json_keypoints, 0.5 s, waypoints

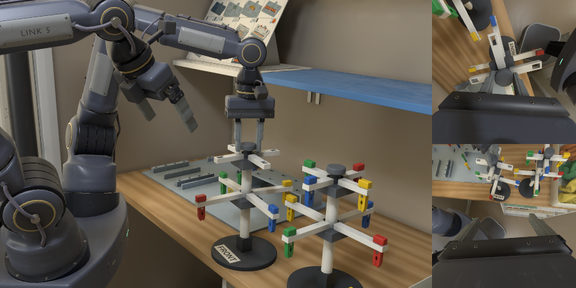R 308 -134 405, 38 41 -83, 73 -68 0, 110. L 473 89 289, 0 0 -100, -99 -13 0, 38. Base. Camera 405 -973 597, -1 96 -28, 100 1 2
{"right": {"points": [263.4, -183.0, 504.6, 261.0, -89.8, 404.9, 355.8, -178.8, 404.4]}, "left": {"points": [473.5, 88.8, 409.5, 444.5, 84.9, 289.5, 501.9, 92.3, 289.4]}, "base": [0.0, 0.0, 0.000]}

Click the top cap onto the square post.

{"right": {"points": [262.5, -183.1, 504.9, 260.3, -90.0, 405.1, 355.1, -178.9, 404.7]}, "left": {"points": [472.9, 88.1, 409.0, 436.5, 83.5, 289.1, 508.8, 92.8, 289.0]}, "base": [0.1, -0.1, 0.000]}
